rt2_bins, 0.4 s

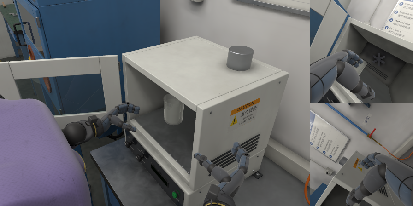R 501 -253 397, 28 95 11, 96 -28 -4, 83, tips 17 -11 104, 26 92 107, 7 92 107. L 457 88 307, 80 -55 -24, -60 -78 -17, 74, tips 17 5 106, 26 -85 107, 7 -85 107. Camera 131 -544 834, 46 70 -55, 84 -55 -1

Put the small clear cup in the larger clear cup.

1 128 128 128 128 128 128 0 128 128 128 128 128 128 128 128 128 128 128 128 128 128 128 25 128 128 128 128 128 128 128 128 128
